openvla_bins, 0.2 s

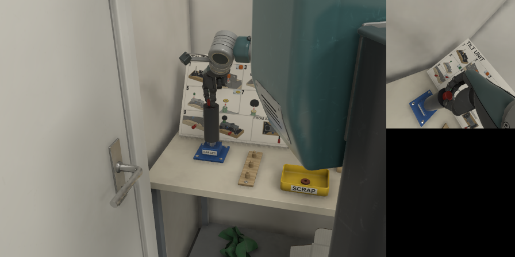R 56 -89 1203, 3 87 49, -16 -48 87, 16, tips 14 29 124, 24 60 126, 6 59 125, -10 43 56, -22 42 51. Base. Camera 666, -4 -89 -46

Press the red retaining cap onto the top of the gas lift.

128 127 127 128 128 128 44 127 120 130 128 134 130 128 131 129 128 128 128 128 128 128 128 128 128
